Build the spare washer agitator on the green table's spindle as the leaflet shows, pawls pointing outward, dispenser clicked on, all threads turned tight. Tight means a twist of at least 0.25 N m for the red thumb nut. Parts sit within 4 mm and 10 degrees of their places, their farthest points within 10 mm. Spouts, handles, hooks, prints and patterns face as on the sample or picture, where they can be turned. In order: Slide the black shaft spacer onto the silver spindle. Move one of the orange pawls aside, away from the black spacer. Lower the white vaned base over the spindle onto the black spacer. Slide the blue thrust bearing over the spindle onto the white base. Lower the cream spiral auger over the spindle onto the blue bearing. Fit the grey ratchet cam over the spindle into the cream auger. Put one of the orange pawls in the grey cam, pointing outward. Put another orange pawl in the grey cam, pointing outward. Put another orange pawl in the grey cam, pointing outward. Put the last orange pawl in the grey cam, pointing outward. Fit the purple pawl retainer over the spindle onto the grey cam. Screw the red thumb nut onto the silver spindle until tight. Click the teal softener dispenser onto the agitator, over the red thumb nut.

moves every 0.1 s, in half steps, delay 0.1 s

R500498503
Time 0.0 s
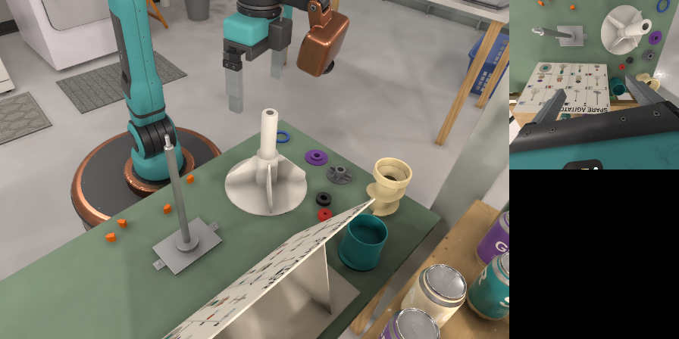C544 R503581376500600500556500583110

B497498500
B490492500
B479484500
B468475500
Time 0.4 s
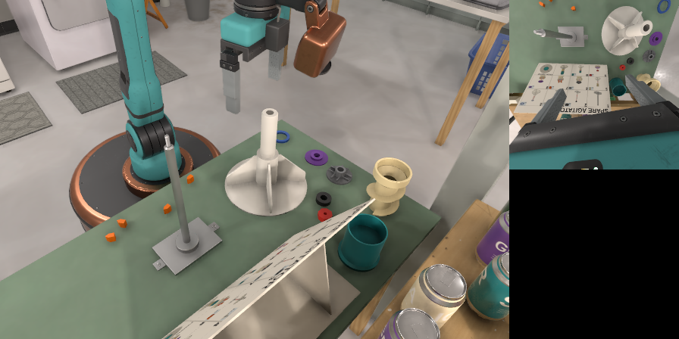C544 R501581376500600500556500583110

B459468500
B453463500
R497498500 B449459500
B446458500
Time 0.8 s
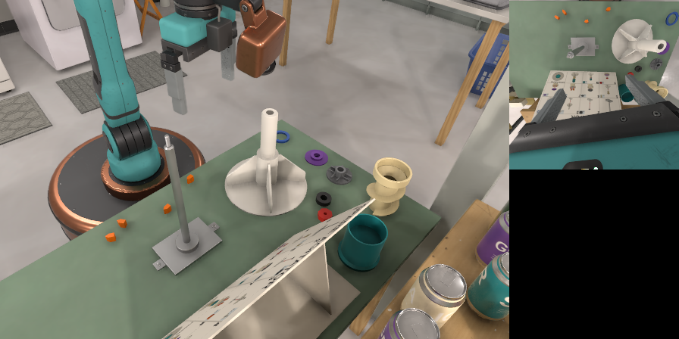C544 R479581374500600500556500583110

B446458500
B449460499
B454463499
B461469500
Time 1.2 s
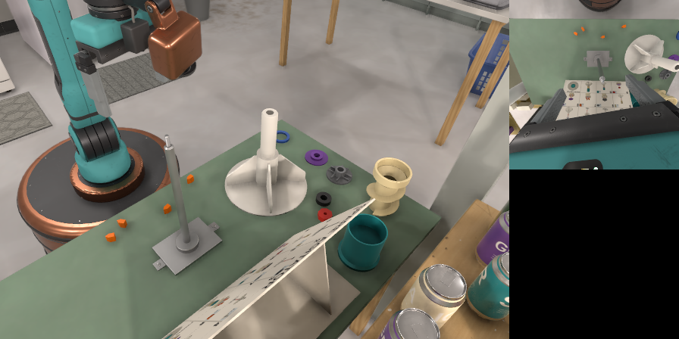C544 R452581372500600500556500583110

B469476500
B480484500
B490493500
hold
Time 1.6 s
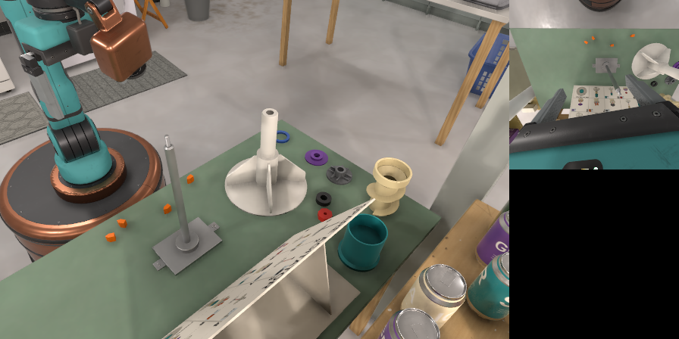C544 R438581371500600500556500583110

hold
hold
hold
hold
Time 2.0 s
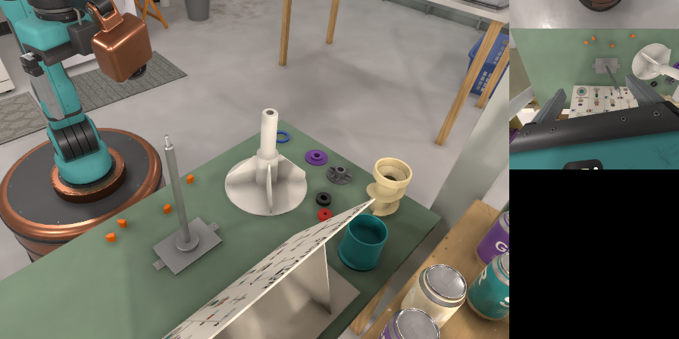C544 R438581371500600500556500583110

hold
R519504510499504499460
R543512516496510496460
R578524529494520492460
R608536538491528489479
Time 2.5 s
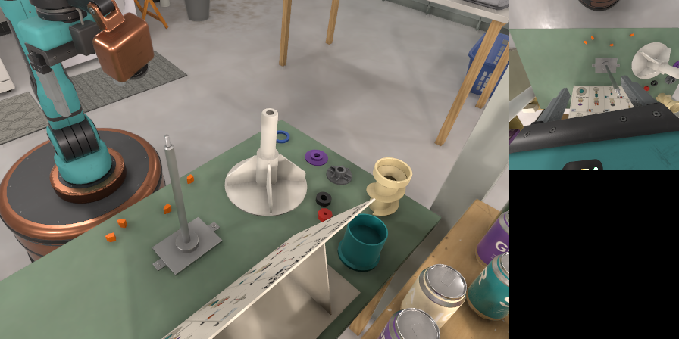C544 R440581372500600500557500582084

R626542545488534486500
R639546549486538486500
R642548549486540486500
R645548549486542486500
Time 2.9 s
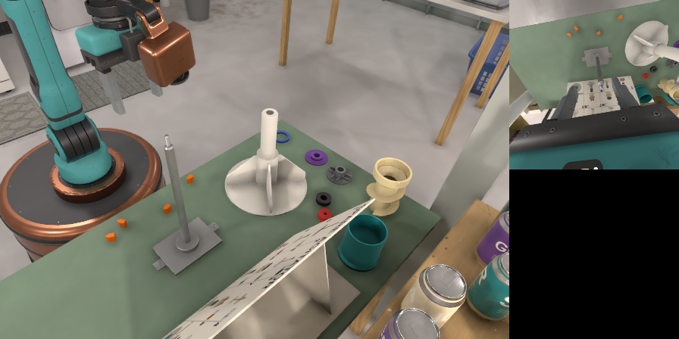C544 R457587378506600494569501572063

R645550549484542487500
R642552549484544487500
R639558549483544489500
R638562548483546489500
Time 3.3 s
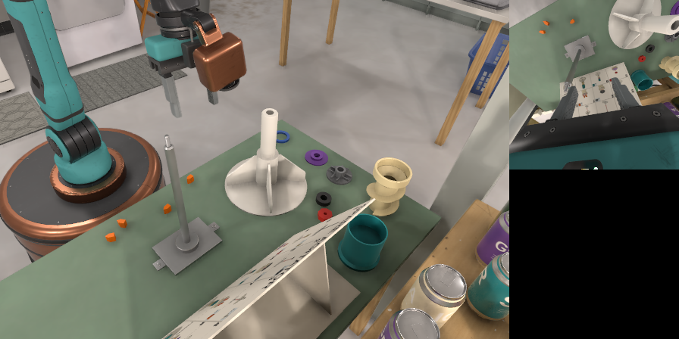C544 R479595385509598484584501555063

R635568545481546490500
R629570545480548492500
R624576542482548493500
R619580541480550495500
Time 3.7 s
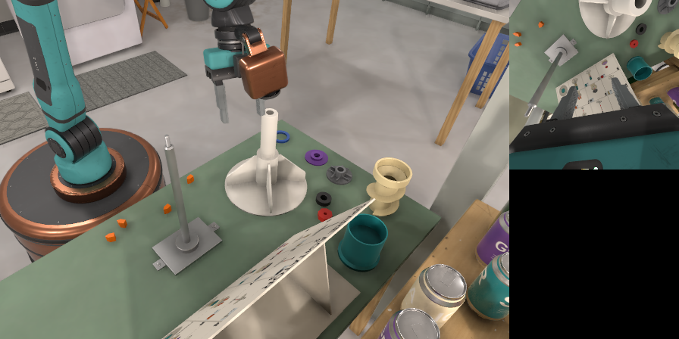C544 R500605392509596473595501533063

R614586538482550496500
R608590538480550497500
R601592537482550499500
R597594535480550500500
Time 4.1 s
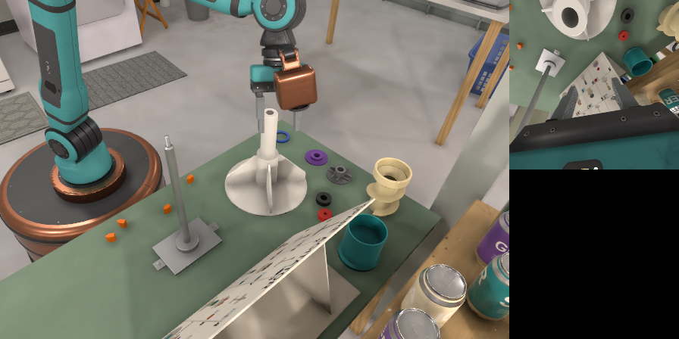C544 R518618398502592462600501507063

R592598534482550502500
R588602533482550502500
R584606531483550503500
R581606531483552506500
